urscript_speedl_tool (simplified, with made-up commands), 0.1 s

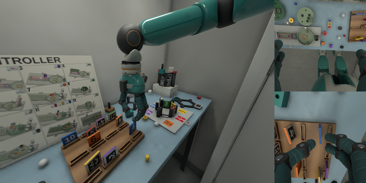R -17 195 276, 0 100 0, 83 -1 -56, 16, tips 0 -17 146, 12 16 146, -12 16 147. L -312 -33 40, 0 100 0, 74 0 67, 126, tips 0 75 145, 12 -74 147, -12 -74 147. Base. Head -42 21. Camera 289, 0 36 93, 100 0 0

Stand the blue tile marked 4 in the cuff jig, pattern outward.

right: speedl(in_tool([-0.006, 0.001, 0.015, 0.00, 0.00, 0.00]), a=5)
right: rq_move(222)
right: set_thumb([0.000, 0.000, 0.000])
right: set_index([0.000, 0.000, 0.000])
right: set_middle([0.000, 0.000, 0.000])
left: speedl(in_tool([0.000, 0.000, 0.000, 0.00, 0.00, 0.00]), a=5)
left: rq_move(0)
left: set_thumb([0.000, 0.000, 0.000])
left: set_index([0.000, 0.000, 0.000])
left: set_middle([0.000, 0.000, 0.000])
set_base([0.000, 0.000, 0.00])
set_head([0.00, 0.00])
